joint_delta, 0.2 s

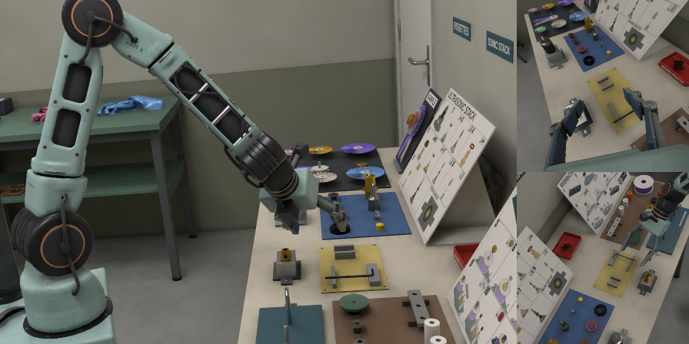R joints -21 17 -26 128 86 36 49, 530 115 117, 49 47 -74, 78 -61 13, 90. Torso joints 274. Base. Camera 131 -1048 646, 23 92 -31, 96 -27 -10

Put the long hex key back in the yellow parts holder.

R459464511516485439670500
